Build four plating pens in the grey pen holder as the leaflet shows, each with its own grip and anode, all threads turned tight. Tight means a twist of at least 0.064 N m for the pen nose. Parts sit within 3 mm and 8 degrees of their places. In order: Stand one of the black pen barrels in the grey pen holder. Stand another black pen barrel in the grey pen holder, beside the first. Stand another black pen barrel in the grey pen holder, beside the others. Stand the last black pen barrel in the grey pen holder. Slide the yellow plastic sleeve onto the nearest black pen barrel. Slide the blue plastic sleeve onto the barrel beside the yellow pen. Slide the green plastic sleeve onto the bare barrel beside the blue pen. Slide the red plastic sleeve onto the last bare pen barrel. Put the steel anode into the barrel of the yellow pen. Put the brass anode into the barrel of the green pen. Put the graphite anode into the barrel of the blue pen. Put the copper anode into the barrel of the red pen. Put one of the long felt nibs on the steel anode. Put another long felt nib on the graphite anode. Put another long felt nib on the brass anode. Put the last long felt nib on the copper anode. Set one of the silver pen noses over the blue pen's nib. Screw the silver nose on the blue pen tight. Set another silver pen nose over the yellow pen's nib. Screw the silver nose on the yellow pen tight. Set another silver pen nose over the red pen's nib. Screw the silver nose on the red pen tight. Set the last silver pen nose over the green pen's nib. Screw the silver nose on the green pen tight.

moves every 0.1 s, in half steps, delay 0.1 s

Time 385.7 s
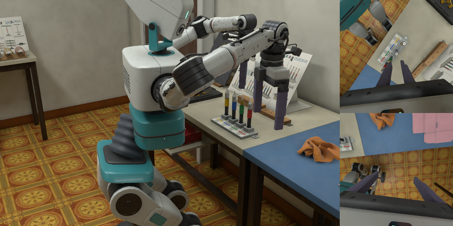C523 R573620525500600500526500403128e514571482 L572632643497600500520500598032e532581703

L474496586501442506500
L474498585501442506500
L475500584501440506500e445500554
L477498584499440504500
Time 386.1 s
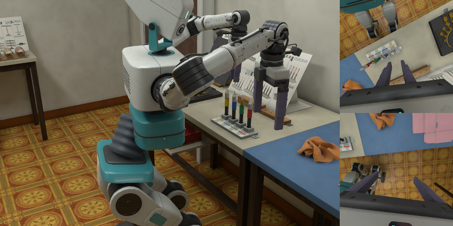C523 R573620525500600500526500403128e514571482 L566631662494600498475501597034e521582717

L475498584499442504500
L475500584499442504500
L477502584499442504500
L478502586499440504503
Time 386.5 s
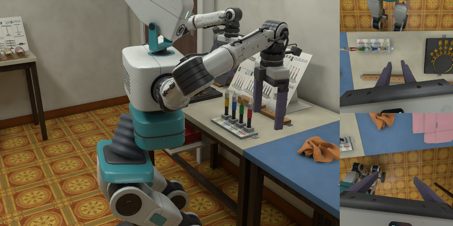C523 R573620525500600500526500403128e514571482 L561631680493600493435501576034e508584728

L478502586496440503500
L477502584496442503500e437512529
L477504584498442502500
L479504584498442500500
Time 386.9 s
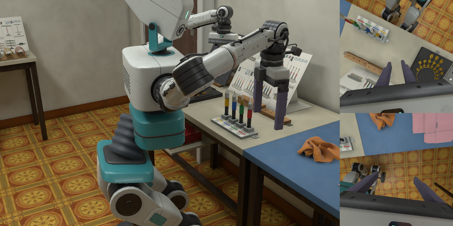C523 R573620525500600500526500403128e514571482 L556632699495599487408500539037e494588736

L480504586496440501500
L480504586496440501500
L480506586498442500500
L480506586498442500500
